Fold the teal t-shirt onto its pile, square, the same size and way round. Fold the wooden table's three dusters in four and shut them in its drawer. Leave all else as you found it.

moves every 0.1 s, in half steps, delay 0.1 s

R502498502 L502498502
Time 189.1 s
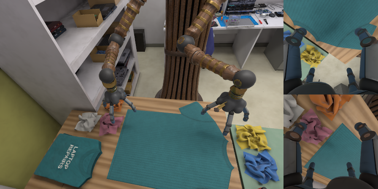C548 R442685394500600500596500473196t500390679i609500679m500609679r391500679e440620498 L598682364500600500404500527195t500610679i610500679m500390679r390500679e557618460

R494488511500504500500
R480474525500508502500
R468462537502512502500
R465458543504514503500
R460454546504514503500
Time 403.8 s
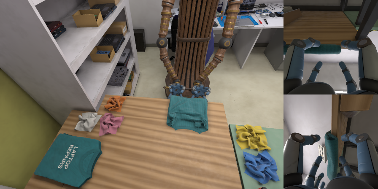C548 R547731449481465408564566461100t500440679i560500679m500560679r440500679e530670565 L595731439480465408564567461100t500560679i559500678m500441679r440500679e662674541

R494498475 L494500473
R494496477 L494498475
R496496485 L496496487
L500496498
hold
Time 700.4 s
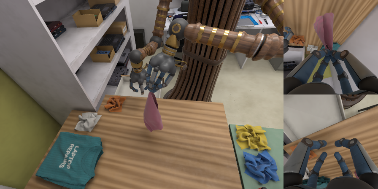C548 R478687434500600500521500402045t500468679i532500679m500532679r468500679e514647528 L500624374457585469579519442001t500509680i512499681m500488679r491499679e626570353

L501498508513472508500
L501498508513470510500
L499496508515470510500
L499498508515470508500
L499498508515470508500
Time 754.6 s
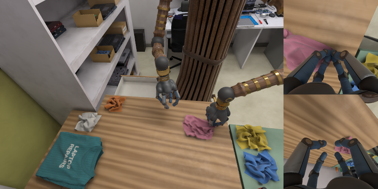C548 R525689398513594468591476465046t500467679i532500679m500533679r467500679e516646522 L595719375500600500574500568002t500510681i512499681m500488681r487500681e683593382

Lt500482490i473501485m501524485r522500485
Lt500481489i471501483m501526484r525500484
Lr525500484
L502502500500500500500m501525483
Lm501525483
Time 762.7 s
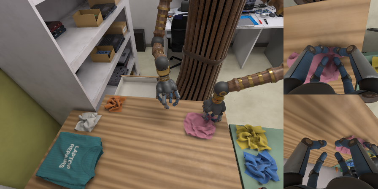C548 R525689398513594468591476465046t500467679i532500679m500533679r467500679e516646522 L595721388500600500589500546030t500524679i525500679m500475679r475500678e681592380

Lt500495500i495500500m500506500r504500501
Lt500494500i494500500m500506500r504500501
Lt500494499i494500499m500506499r505500500
Lt500494499i494500499m500506499r505500500
Lt500494500i494500500m500506500r505500500
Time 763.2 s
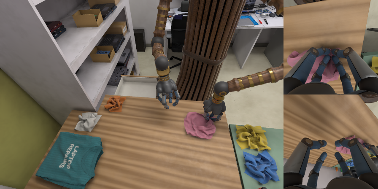C548 R525689398513594468591476465046t500467679i532500679m500533679r467500679e516646522 L595721388500600500589500546014t500516679i517500679m500483680r481500679e681592380

Li494499500m500504499r501500500
Lt500494499i493499499m501501499r499500500
Lt500496497i495499497m501506497r503500498
L502504502t500488493i484499490m501518490r515500492
L502502502t500481488i474500483m501529483r525500485
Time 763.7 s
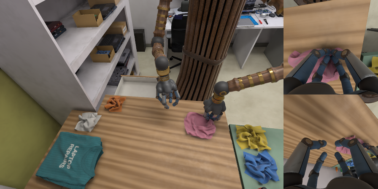C548 R525689398513594468591476465046t500467679i532500679m500533679r467500679e516646522 L595721388500600500589500545010t500513680i514500680m499483680r485500679e681592380

Lt500477486i468500478m501534478r529500481
Lm502533478
L501502504
hold
hold
L500504502
hold
hold
L502502502
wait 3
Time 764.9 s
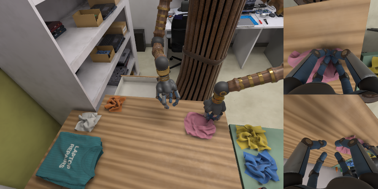C548 R525689398513594468591476465046t500467679i532500679m500533679r467500679e516646522 L595721388500600500589500545007t500512679i513500679m498485680r487500678e681592380

hold
hold
L500504502
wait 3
L502502502
hold
hold
R517508495504506501500 L503502505
R535520485510514502500 L505500505
R544526479512520502500 L507498505
R546526477512522502500 L510498504
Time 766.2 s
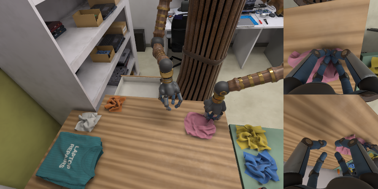C548 R529692395510595472588478458046t500467679i532500679m500533679r467500679e515645519 L596721389500600500589500545007t500512679i513500679m498485680r487500678e681592380

R550526478514522504500 L509496506
R550526478514524504500 L509494506
R550528478514526502500 L509494506
R548528479514526502500 L509494506
R546526481514526502500 L509494506
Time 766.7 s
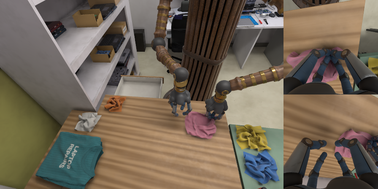C548 R543700388502599484576488436046t500467679i532500679m500533679r467500679e516639503 L598720389500600500589500545007t500512679i513500679m498485680r487500678e683591381

R545524483514526500500 L509494506
R541522484512524498500 L509494506
R534520487511522498500 L507496505
R530516489509520497500 L505496507
R526512492508516499500 L505496505
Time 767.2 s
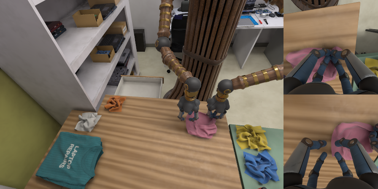C548 R554708384500600497558498419046t500467679i532500679m500533679r467500679e523631487 L601719390500600500589500545007t500512679i513500679m498485680r487500678e685589382

R514506498504510499500
L501498504
hold
hold
R510502502 L502498502501500504500
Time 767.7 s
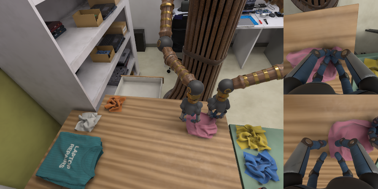C548 R557709383501600500553500415046t500467679i532500679m500533679r467500679e526628482 L601719390500600500589500546007t500512679i513500679m498485680r487500678e686589382

R520508501500502500500 L502496500503500509500
R524514502 L502496500504500511500
R522516502498502502500 L502496502504500513500
R516518503498504502500 L502496502504500515500
R507522505 L502496502504500515500
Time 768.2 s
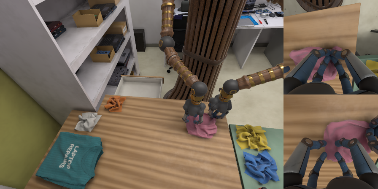C548 R562713382500600500552500414046t500467679i532500679m500533679r467500679e529627481 L601718390491600503589506546007t500512679i513500679m498485680r487500678e690587384

R502524502 L502496502504500515500
R502524502 L502496500504500515500
R502522502 L502496500504500513500
R499520504 L502496500502498511500
R497512504
